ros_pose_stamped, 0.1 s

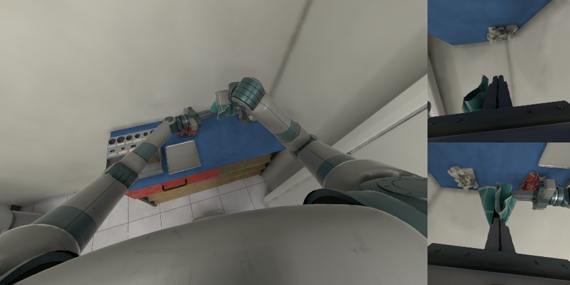R 616 -174 1150, 73 1 -69, 1 100 2, 2. L 702 -148 981, 27 -96 -11, 96 27 0, 2. Base. Head -12 58. Camera 124 -15 1611, 51 -11 -85, -21 -98 0
right_pose: {position: {x: 0.6159, y: -0.1743, z: 1.1497}, orientation: {x: 0.007, y: 0.918, z: 0.006, w: 0.397}}
right_gripper: {position: 0.0025}
left_pose: {position: {x: 0.7019, y: -0.1484, z: 0.9808}, orientation: {x: 0.450, y: 0.592, z: -0.405, w: 0.532}}
left_gripper: {position: 0.0019}
base: {forward: 0.0000, left: 0.0000, turn_left: 0.000}
head: {pan: -0.210, tilt: 1.014}

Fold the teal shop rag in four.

right_pose: {position: {x: 0.6149, y: -0.1758, z: 1.1434}, orientation: {x: 0.006, y: 0.915, z: 0.004, w: 0.404}}
right_gripper: {position: 0.0047}
left_pose: {position: {x: 0.7016, y: -0.1420, z: 0.9856}, orientation: {x: 0.469, y: 0.621, z: -0.377, w: 0.502}}
left_gripper: {position: 0.0000}
base: {forward: -0.0001, left: 0.0000, turn_left: 0.000}
